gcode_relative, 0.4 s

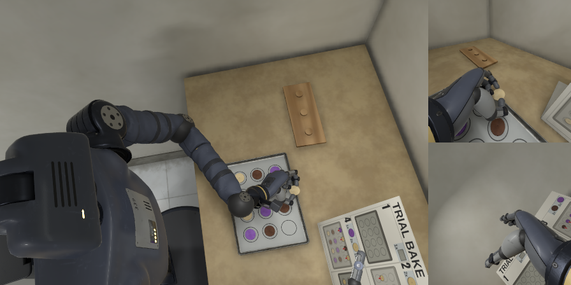R 556 -246 370, 81 56 17, 55 -83 11, 96, tips 15 -12 123, 21 106 124, 4 106 125, -13 107 122, -28 104 102. L 515 30 42, 58 -32 -75, -57 -81 -9, 14, tips 17 -25 107, 17 -65 108, 7 -43 69, -10 -40 62, -22 -39 56. Camera 320 -185 1091, -1 40 -92, 95 -27 -12

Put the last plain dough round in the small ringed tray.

T2 G91 G1 X-32.6 Y-60.3 Z-10.6 A2.8 B5.6 C-12.5 S12.5
